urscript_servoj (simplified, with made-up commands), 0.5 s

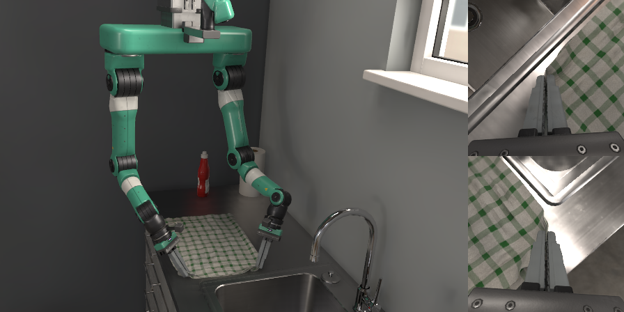R joints -3 -12 86 -150 51 -44, 288 -93 16, 41 40 -82, 56 -82 -12, 2. L joints 12 11 65 -153 72 -69, 351 165 16, 18 -40 -90, -77 -62 12, 3. Torso joints 529. Base. Camera 1565 -688 927, -81 48 -33, 49 87 6
right: servoj([-0.0460, -0.2058, 1.5031, -2.6244, 0.8885, -0.7682])
right: rq_move(247)
left: servoj([0.2015, 0.1958, 1.1301, -2.6760, 1.2523, -1.1988])
left: rq_move(247)
set_torso([0.529])
set_base([0.000, 0.000, 0.0000])

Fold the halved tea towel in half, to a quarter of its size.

right: servoj([-0.0589, -0.2120, 1.5163, -2.6390, 0.8964, -0.7458])
right: rq_move(255)
left: servoj([0.2006, 0.1807, 1.1646, -2.6811, 1.2729, -1.1874])
left: rq_move(255)
set_base([0.000, 0.000, 0.0002])
